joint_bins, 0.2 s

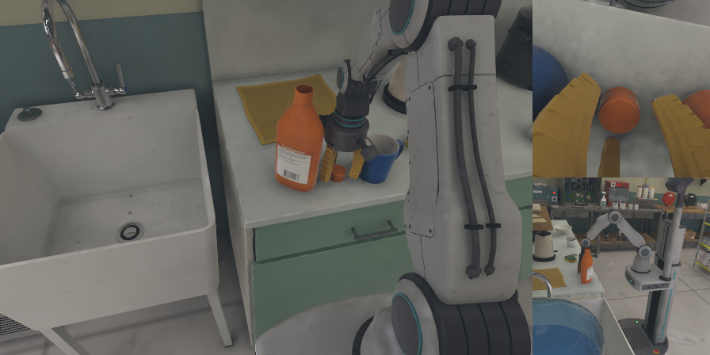R joints 9 39 103 38 -35, 482 -65 900, -1 0 -100, -44 90 0, 56. Torso joints 495. Camera -28 231 1452, 68 -16 -71, -22 -97 1

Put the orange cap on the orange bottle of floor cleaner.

128 131 128 126 128 42 128
